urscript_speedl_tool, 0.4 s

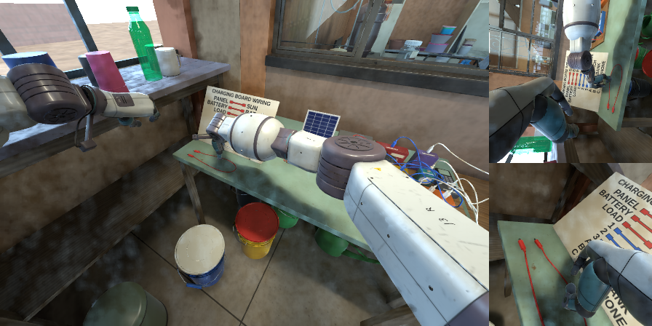R -124 560 704, 0 100 1, -10 -1 100, 10, tips 24 37 133, 26 79 135, 9 54 93. L -327 279 530, -30 69 66, -84 13 -53, 11, tips 22 -36 153, 24 -80 155, 9 -54 93. Base. Camera 585, 0 66 75, 100 0 0

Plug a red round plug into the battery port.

speedl(in_tool([0.003, 0.003, 0.053, -0.01, 0.00, -0.01]), a=5) # right
rq_move(234) # right
set_thumb([0.000, 0.000, 0.000]) # right
set_index([0.000, 0.000, 0.000]) # right
set_middle([0.000, 0.000, 0.000]) # right
speedl(in_tool([0.000, 0.000, 0.000, 0.00, 0.00, 0.00]), a=5) # left
rq_move(231) # left
set_thumb([0.000, 0.000, 0.000]) # left
set_index([0.000, 0.000, 0.000]) # left
set_middle([0.000, 0.000, 0.000]) # left
set_base([0.000, 0.000, 0.000])
